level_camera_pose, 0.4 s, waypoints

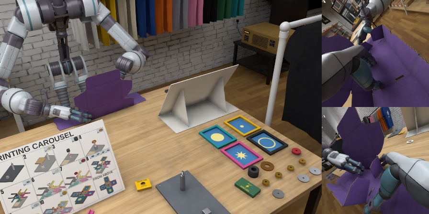R -484 882 1413, 63 50 60, 71 -7 -70, 119, tips 21 -31 142, 30 148 141, 6 146 144. L -324 884 1487, 8 97 -21, 81 5 59, 67, tips 21 -14 153, 30 -102 155, 6 -102 154. Base. Camera 907, -2 52 85, 100 4 0
R379720603563550560571493430119t500500500i500500500m500500500 L419721622508597479581505559067t500500500i500500500m500500500 B500500500

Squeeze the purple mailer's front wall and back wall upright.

R382720607576544548556493418119i500497502m500501500 L419725622510598481581504558052t502489500i502509500
